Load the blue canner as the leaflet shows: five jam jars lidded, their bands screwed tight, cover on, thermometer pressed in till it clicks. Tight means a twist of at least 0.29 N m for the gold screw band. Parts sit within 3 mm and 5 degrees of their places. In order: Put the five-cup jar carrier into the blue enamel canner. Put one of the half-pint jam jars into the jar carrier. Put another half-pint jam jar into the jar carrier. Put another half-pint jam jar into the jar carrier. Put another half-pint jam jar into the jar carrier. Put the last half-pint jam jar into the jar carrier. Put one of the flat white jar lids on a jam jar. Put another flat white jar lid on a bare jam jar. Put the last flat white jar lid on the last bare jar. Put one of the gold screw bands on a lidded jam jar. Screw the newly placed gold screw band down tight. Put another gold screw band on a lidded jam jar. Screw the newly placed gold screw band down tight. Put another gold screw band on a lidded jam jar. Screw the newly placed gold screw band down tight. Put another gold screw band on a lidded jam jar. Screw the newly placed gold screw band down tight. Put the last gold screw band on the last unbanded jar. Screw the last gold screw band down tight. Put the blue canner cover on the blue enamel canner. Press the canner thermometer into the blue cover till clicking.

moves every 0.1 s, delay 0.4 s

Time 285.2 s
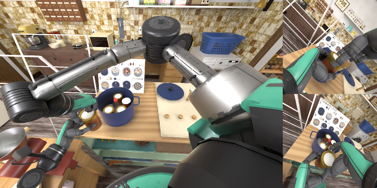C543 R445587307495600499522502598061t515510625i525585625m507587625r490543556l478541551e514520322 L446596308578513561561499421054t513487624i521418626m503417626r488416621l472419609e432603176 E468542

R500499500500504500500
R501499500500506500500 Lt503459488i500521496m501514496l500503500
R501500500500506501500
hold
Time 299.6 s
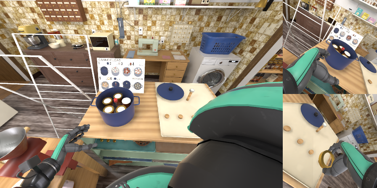C543 R625603331521598502489500599061t515509625i524585626m506584625r490541557l478540551e605493253 L444610295569547554562499422091t515506624i521400625m504400625r487400621l473404606e435599166 E468542

R436499528500491500500
R435499525500491500500
R433499523501491500500
R433499520501491501500
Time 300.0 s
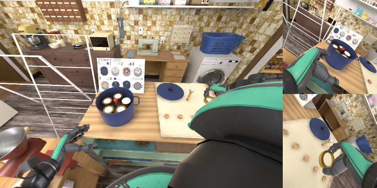C543 R600602344520598504478500598061t515509625i524585626m506584625r490542556l478541551e608497256 L444610295569547554562499422091t515506624i521400625m504400625r487400621l473404606e435599166 E468542

R432499518501491501500
R432500516500491500500
R432500515500491500500
R432500513500491500500
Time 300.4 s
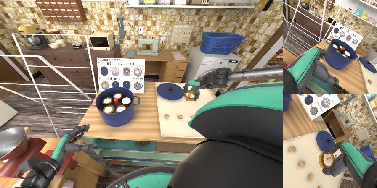C543 R573602354520598507465500594061t515509625i524585626m506584625r490542556l478541551e613506267 L444610295569547554562499422091t515506624i521400625m504400625r487400621l473404606e435599166 E468542

R431500511501491501500
R431500510501491501500
R431500508501490500500
R430500507500490500500
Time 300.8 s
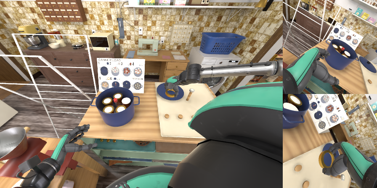C543 R546602360518598509454501589061t515509625i524585626m506584625r490542556l478541551e613520286 L444610295569547554562499422091t515506624i521400625m504400625r487400621l473404606e435599166 E468542

R430500506500491500500e454547538
R429499506501491500500e449538534
R431499505501490500500
R437500503501491501500
